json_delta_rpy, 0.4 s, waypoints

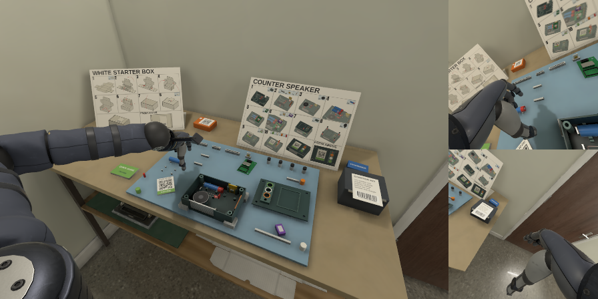R 500 -305 312, 0 0 -100, 100 0 0, 96, tips 15 -12 123, 21 106 124, 4 106 125, -13 107 122, -28 104 102. L 536 474 92, 17 2 -98, -88 -45 -16, 51, tips 15 -2 125, 15 -92 126, 6 -43 74, -10 -40 66, -21 -39 59. Base. Head 33 37. Camera 123 47 561, 67 43 -60, 54 -84 0

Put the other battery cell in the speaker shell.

{"right": {"position": {"x": 0.0, "y": 0.0, "z": 0.1}}, "left": {"position": {"x": 7.5, "y": 33.8, "z": -1.5}, "rotation": {"roll": -2.9, "pitch": 4.0, "yaw": 26.9}, "thumb": {"thumb_x": 0.0, "thumb_y": 0.4, "thumb_z": 0.1}, "index": {"index_x": 0.0, "index_y": 0.1, "index_z": 0.0}, "middle": {"middle_x": 0.0, "middle_y": -0.1, "middle_z": -0.4}, "little": {"little_x": 0.3, "little_y": 0.0, "little_z": 0.2}}, "head": {"pan": -0.1, "tilt": 0.0}}
